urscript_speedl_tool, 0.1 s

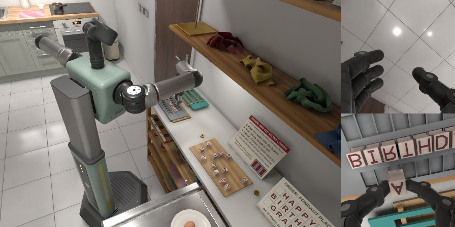R 118 1005 1300, -2 100 5, -32 -6 94, 16, tips 0 -18 144, 23 82 144, 0 15 145, -23 89 140. L -727 1108 1554, -1 100 0, -87 -1 49, 40, tips 0 29 145, 23 -28 147, 0 -28 147, -23 -28 147. Base. Camera 1104, 4 66 75, 100 -6 0

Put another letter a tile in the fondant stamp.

speedl(in_tool([-0.020, -0.012, 0.037, -0.26, 0.26, -0.23]), a=5) # right
rq_move(253) # right
set_thumb([0.000, 0.000, 0.000]) # right
set_index([0.000, 0.000, 0.000]) # right
set_middle([0.000, 0.000, 0.000]) # right
set_ring([0.000, 0.000, 0.000]) # right
speedl(in_tool([-0.001, 0.003, 0.003, 0.00, 0.00, 0.00]), a=5) # left
rq_move(174) # left
set_thumb([0.000, 0.000, 0.000]) # left
set_index([0.000, 0.000, 0.000]) # left
set_middle([0.000, 0.000, 0.000]) # left
set_ring([0.000, 0.000, 0.000]) # left
set_base([0.000, 0.000, 0.00])
